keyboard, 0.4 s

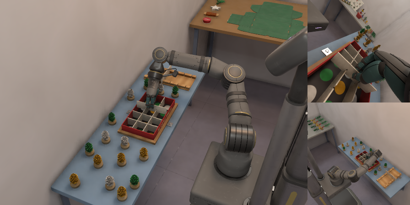R -9 910 1041, -4 99 -9, -37 -10 -92, 0, tips 12 35 104, 18 45 104, 3 45 105. Base. Camera 966, 0 65 76, 100 0 0

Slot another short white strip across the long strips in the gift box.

> f10 index 1 1 1
